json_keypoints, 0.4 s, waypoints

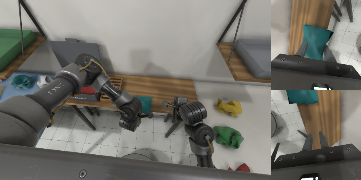R 447 -170 98, 56 9 -82, 83 0 56, 24. L 455 6 20, 70 -23 -68, -70 0 -72, 52. Base. Head 6 54. Camera 122 7 679, 58 6 -81, 10 -99 0
{"right": {"points": [380.0, -180.2, 196.7, 428.9, -169.8, 85.5, 465.1, -169.9, 110.0]}, "left": {"points": [371.7, 33.1, 101.6, 430.0, 5.8, -6.0, 480.7, 5.8, 45.9]}, "base": [0.0, 0.0, 0.000], "head": [0.100, 0.951]}

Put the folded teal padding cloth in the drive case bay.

{"right": {"points": [380.0, -180.0, 196.8, 429.0, -169.7, 85.6, 465.1, -169.7, 110.0]}, "left": {"points": [367.4, 33.5, 109.4, 425.8, 6.3, 1.8, 476.4, 6.2, 53.7]}, "base": [-0.1, 0.0, 0.000]}
